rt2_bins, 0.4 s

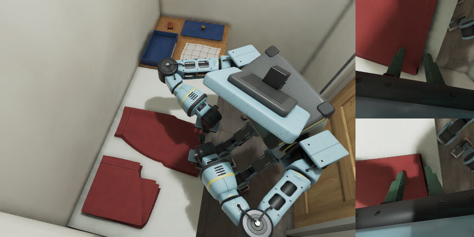R 287 -128 38, -6 -25 -97, -81 58 -10, 39. L 397 24 39, 0 -17 -99, -80 59 -10, 38. Base. Camera 638 330 1059, -21 -48 -85, -92 39 0

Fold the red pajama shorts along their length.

0 128 127 117 128 128 128 164 127 125 116 128 128 128 167 128 128 128
